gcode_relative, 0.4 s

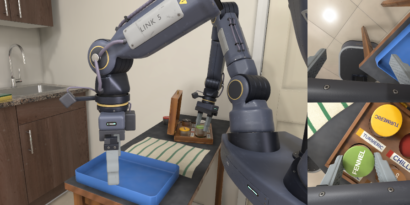R 122 -476 67, 26 10 -96, 35 -94 0, 51. L 510 64 182, 0 0 -100, 0 -100 0, 110. Base. Camera 481 501 411, -12 -97 -21, -99 12 1

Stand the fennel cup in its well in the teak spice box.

T1 G91 G1 X0.0 Y0.2 Z-16.1 A0.0 B0.0 C0.0 S40.0
